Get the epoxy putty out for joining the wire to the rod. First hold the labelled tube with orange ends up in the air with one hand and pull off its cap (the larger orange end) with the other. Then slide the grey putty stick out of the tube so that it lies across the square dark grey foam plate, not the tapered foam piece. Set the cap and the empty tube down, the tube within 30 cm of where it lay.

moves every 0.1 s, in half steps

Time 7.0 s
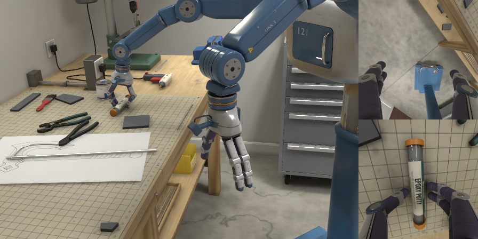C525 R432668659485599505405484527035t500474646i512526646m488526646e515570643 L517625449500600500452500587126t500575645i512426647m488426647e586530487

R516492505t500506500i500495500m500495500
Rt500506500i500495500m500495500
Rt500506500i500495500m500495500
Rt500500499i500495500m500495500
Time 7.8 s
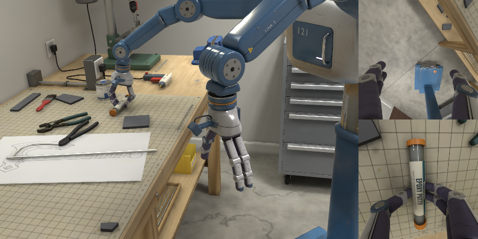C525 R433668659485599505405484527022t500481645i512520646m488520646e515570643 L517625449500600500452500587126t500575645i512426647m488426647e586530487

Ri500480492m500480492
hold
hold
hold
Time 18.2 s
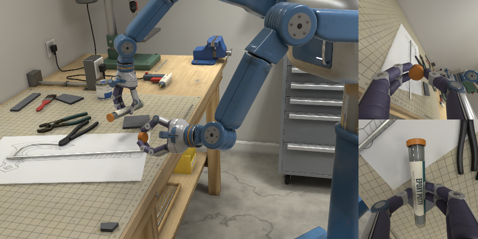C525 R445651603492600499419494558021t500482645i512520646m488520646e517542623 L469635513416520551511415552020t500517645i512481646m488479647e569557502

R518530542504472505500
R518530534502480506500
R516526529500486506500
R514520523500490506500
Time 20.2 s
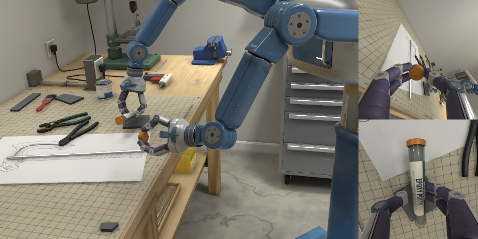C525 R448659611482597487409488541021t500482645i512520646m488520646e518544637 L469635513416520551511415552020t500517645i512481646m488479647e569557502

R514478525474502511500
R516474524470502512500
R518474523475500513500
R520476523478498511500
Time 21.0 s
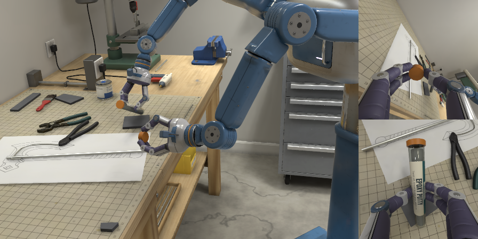C525 R449653614470586458411490544021t500482645i512520646m488520646e528549663 L469635513416520551511415552020t500517645i512481646m488479647e569557502

hold
hold
L506496504
hold
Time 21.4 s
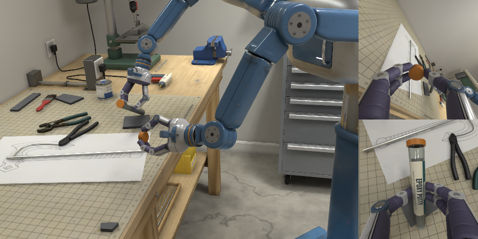C525 R449653614469585457411490544021t500482645i512520646m488520646e529550664 L469635513416520551511415552020t500517645i512481646m488479647e569557502

R519488513503498501500
hold
hold
hold
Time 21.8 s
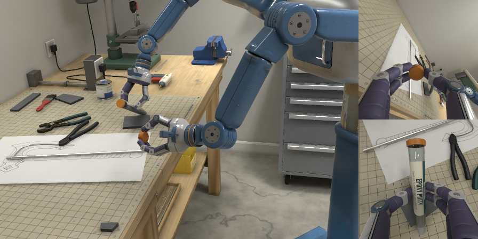C525 R449653615469585457411490544021t500482645i512520646m488520646e529550664 L469635513416520551511415552020t500517645i512481646m488479647e569557502

hold
R512484498506498500500
R505478484508500498500
R497474465511502496500
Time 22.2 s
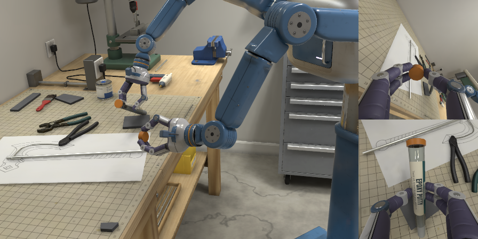C525 R448652612470586458411490544021t500482645i512520646m488520646e527547660 L469634513416520551511415552020t500517645i512481646m488479647e569557502

R489474453515502495500
R483484442521500493500
R483498442522502491500
R482516445526502489500 L504498505498502501500
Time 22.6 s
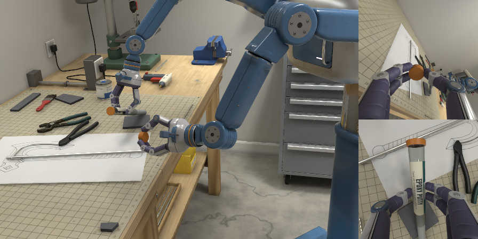C525 R442651598475593473411489543021t500482645i512520646m488520646e520541638 L469635513416521551511415552020t500517645i512481646m488479647e569557502

R481528447528502489500 L503500503494502500500
R484536451527500491500 L503502501489500499500
R484538452525500492500 L501504502485500499500
R486532450519500494500 L498508501477502499500
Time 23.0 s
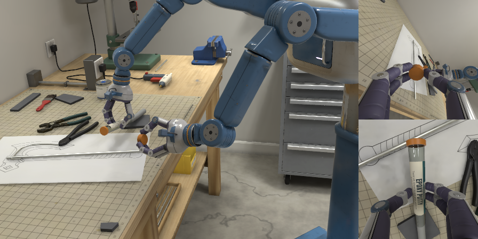C525 R437659587483598491409488541021t500482645i512520646m488520646e514549614 L468636512417526549510421560020t500517645i512481646m488479647e569556503

R493526447511500494500 L497512497470504499500
R500514449504500494500 L496514493467504496500
R503498457504498494500 L494514494465504495500
R506476492505488496500 L494514496465506495500
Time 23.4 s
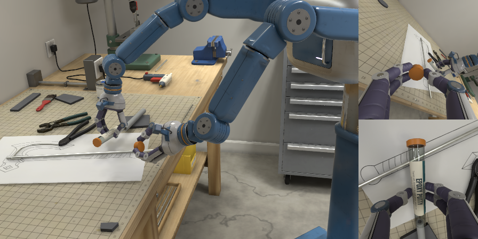C525 R433660575485599494408488538021t500482645i512520646m488520646e514559601 L466640509419540543511438578020t500517645i512481646m488479647e569555504

R511466534508480498500 L497516497465508495500
R512476580508474498500 L497516497465508495500
R513500609508472498500 L499516496465508495500
R511510623508472498500 L499520496467510494500
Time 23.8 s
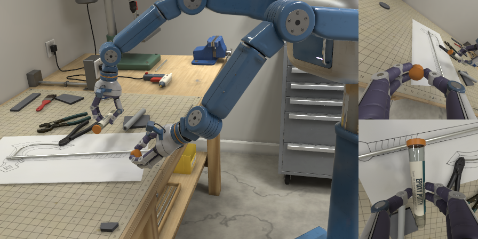C525 R429653590483598495403484519021t500482645i512520646m488520646e513556608 L463645506423553535514460590020t500517645i512481646m488479647e568556505

R511512623510474499500 L499522498466512492500
R508508620511474501500 L501526496468512492500
R507508618509474501500 L503530495468512492500
R506518609507476502500 L505536496470512491500
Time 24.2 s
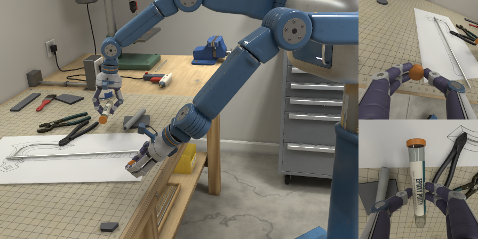C525 R426654614481598496402481499021t500482645i512520646m488520646e512557622 L460652503430566527520481596020t500517645i512481646m488479647e567561505

R507532599507478502500 L508540499470514491500
R509542571507484502500 L511544501477512493500
R513546546505488503500 L515544501481510494500
R516536529 L519536500486506496500
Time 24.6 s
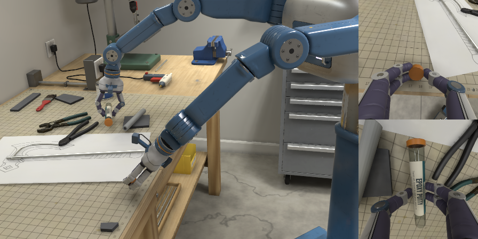C525 R425663626481598497403480487021t500482645i512520646m488520646e512565628 L459662502436573521526495596020t500517645i512481646m488479647e567572505

R517524520503496501500 L522526503491504499500
R520512515 L526512508
R520506510 L527502510498502501500
hold
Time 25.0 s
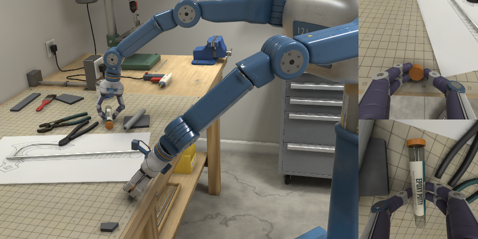C525 R424667629480598497403480485021t500482645i512520646m488520646e511570628 L458667501437575518528500596020t500517645i512481646m488479647e567578505

hold
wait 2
R523498505
R523500505
L526490508
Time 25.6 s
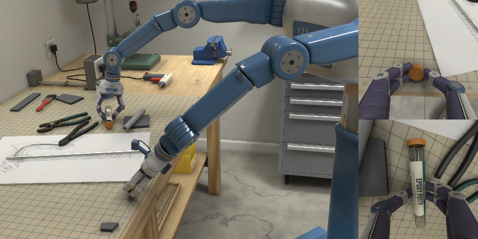C525 R424667628480598497403479485021t500482645i512520646m488520646e511571628 L458667501437576518528500596020t500517645i512481646m488479647e567579505

hold
hold
R525498505t500514495i500490497m500490497 Lt500484494i500513496m500513496
Rt500501500i500499500m500499500 L524488509t500501500i500501500m500501500
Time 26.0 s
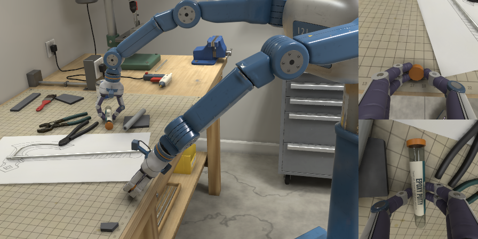C525 R424667628480598497403479485021t500481645i512520646m488520646e511571628 L458667501437576518528500596021t500517645i512480646m488479647e567579505

Rt500498500i500502500m500502500 Lt500502500i500498500m500498500
Rt500496500i500504500m500504500 Lt500504500i500496500m500496500
Rt500489500i500510500m500510500 Lt500510500i500490500m500490500
Rt500482499i500516500m500516500 Lt500519499i500483499m500483499
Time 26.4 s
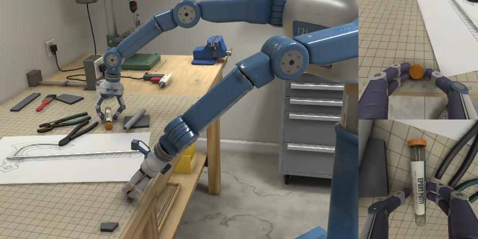C525 R424667628480598497403479485031t500476646i512525646m488525646e511570628 L458667501437576519528500596031t500523645i512476647m488475647e567579505

Rt500487500i500511500m500511500 Lt500514500i500488500
Rt500492500 Lm500493500
Rt500496500 Li500499500m500501500
hold
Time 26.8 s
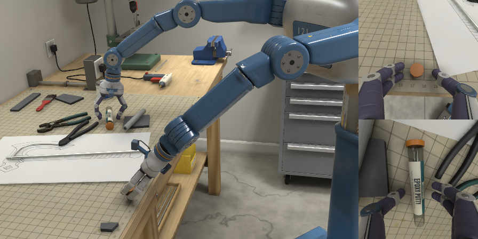C525 R424667628480598497403480485054t500464645i512535646m488535646e511570628 L458667501437576519528500596056t500537645i512464647m488463647e567579505

R523494505t500496500 L527484510
R521484508 L528476510
R520468508t500499500 L530462507
R521450508t500501500 L531446505
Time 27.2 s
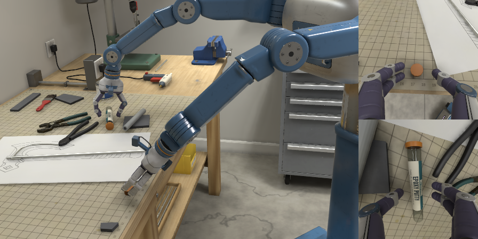C525 R424663628479598497403479485057t500461645i512535646m488535646e511567629 L459663501437576518528500596055t500537645i512465647m488464646e566574506

R525434506503502501500t500502500 L537434498
R534428508 L543430490
R539430508 L543430484
R535436510 L541438482503502503500
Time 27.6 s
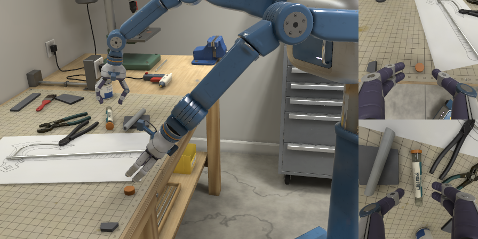C525 R428649628479598497404478485055t500463645i512535646m488535646e515553634 L464649496437575518528500596055t500537645i512465647m488464646e568557506

R530448509 L535452486
R526462508 L529466493
R521474508 L522478497
R515486508 L518490503
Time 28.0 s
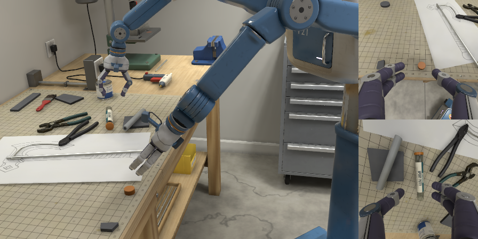C525 R431643628479598498404479485055t500463645i512535646m488535646e518545639 L467643493436575519528499596055t500537645i512465647m488464646e570549505

hold
hold
hold
hold
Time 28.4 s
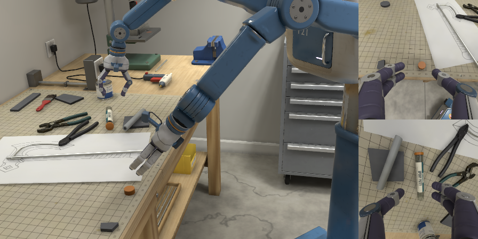C525 R431643628479598498403479485055t500463645i512535646m488535646e519545639 L468643493436575519528499596055t500537645i512465647m488464646e570549505

hold
hold
hold
hold
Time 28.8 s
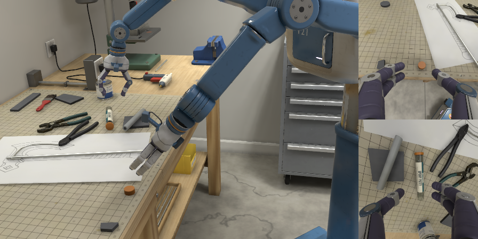C525 R431643628479598498403479485055t500463645i512535646m488535646e519545639 L468643493436575519528499596055t500537645i512465647m488464646e570549505

done
